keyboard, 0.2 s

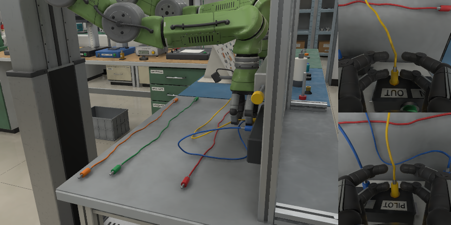R 185 312 762, -2 100 -8, 39 8 92, 19, tips 18 -18 131, 18 17 130, -18 17 131, -18 -17 130. L 292 272 1020, 0 100 1, 37 -1 93, 19, tips 18 18 131, 18 -17 130, -18 -17 130, -18 17 130. Base. Camera 395, -2 33 94, 100 5 0

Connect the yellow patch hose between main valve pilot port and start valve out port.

R> z5 thumb 0 2 0 index 0 -3 0 middle 0 -2 0 ring 0 2 -1 L> z4 thumb -1 -2 -1 index 0 4 0 ring 0 -1 -1
